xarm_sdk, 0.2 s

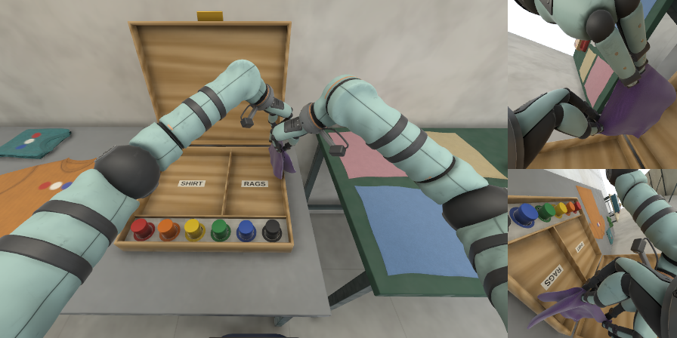R 573 -74 178, 38 -1 -93, 9 100 3, 0, tips 11 30 105, 19 42 105, 3 43 107. L 672 -75 178, 37 -1 -93, -10 99 -5, 0, tips 12 -31 105, 17 -44 106, 3 -43 106. Base. Head 0 35. Camera 185 -2 506, 69 0 -73, 0 -100 0
right.set_servo_cartesian([573.0, -73.9, 178.4, 178.4, 22.0, 174.0])
right.set_gripper_position(0)
right.move_thumb(11.1, 30.2, 105.3)
right.move_index(18.5, 41.5, 105.2)
right.move_middle(2.6, 43.4, 106.6)
left.set_servo_cartesian([671.5, -74.9, 178.5, -177.0, 21.5, -173.2])
left.set_gripper_position(4)
left.move_thumb(11.6, -30.8, 104.8)
left.move_index(16.9, -44.3, 106.0)
left.move_middle(3.3, -43.2, 105.5)
base.move(0.0, 0.0, 0.0)
head.move(0.0, 35.1)

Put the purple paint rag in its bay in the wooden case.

right.set_servo_cartesian([573.9, -76.9, 163.5, 178.4, 22.0, 174.0])
right.set_gripper_position(1)
right.move_thumb(13.6, 45.9, 99.8)
right.move_index(16.9, 32.8, 101.4)
right.move_middle(3.5, 36.9, 103.2)
left.set_servo_cartesian([673.9, -77.1, 163.5, -176.9, 21.7, -173.1])
left.set_gripper_position(0)
left.move_thumb(14.0, -44.6, 100.4)
left.move_index(16.5, -34.4, 102.2)
left.move_middle(4.1, -38.6, 102.9)
head.move(0.2, 35.1)
